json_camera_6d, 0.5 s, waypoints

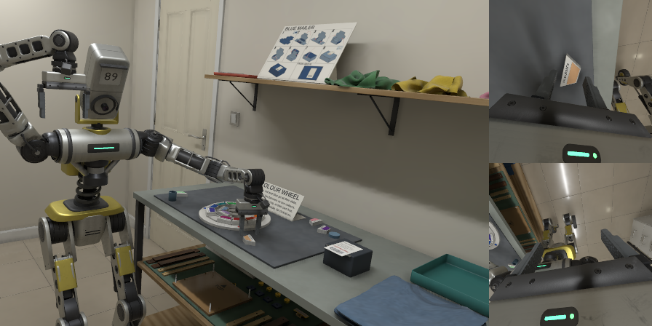R -536 -146 1178, -9 97 20, -76 7 -65, 110. L 18 254 1469, -9 97 20, -96 -3 -29, 51. Base. Camera 598, 9 -97 -20
{"right": {"position": [-0.536, -0.146, 1.178], "rotation": [0.649, 0.214, -0.730, -0.755, 0.066, -0.652], "gripper": 0.110}, "left": {"position": [0.018, 0.254, 1.469], "rotation": [0.280, 0.222, -0.934, -0.956, -0.028, -0.293], "gripper": 0.051}, "base": [0.000, 0.000, 0.000]}

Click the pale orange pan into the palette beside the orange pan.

{"right": {"position": [-0.536, -0.146, 1.178], "rotation": [0.649, 0.214, -0.730, -0.755, 0.066, -0.652], "gripper": 0.110}, "left": {"position": [0.016, 0.276, 1.473], "rotation": [0.274, 0.222, -0.936, -0.957, -0.030, -0.288], "gripper": 0.051}, "base": [0.000, 0.000, 0.000]}
